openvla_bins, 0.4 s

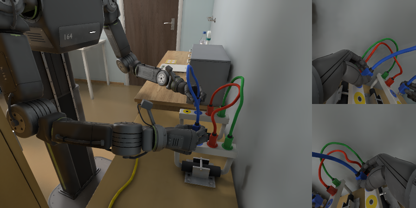R 113 70 500, 56 -13 82, 81 27 -52, 15, tips 12 24 104, 20 51 106, 5 52 105, -8 36 47, -18 35 43. L 153 -17 661, 5 66 -75, -100 9 1, 14, tips 13 -24 105, 20 -51 106, 6 -50 105, -9 -36 47, -18 -35 43. Base. Camera 1246, 0 -87 -49

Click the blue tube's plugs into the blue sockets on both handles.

131 129 130 138 132 124 0 128 128 128 128 128 128 128 128 128 128 128 128 128 128 128 130 130 127 121 119 132 0 128 128 128 128 128 128 128 128 128 128 128 128 128 128 128 128 128 128
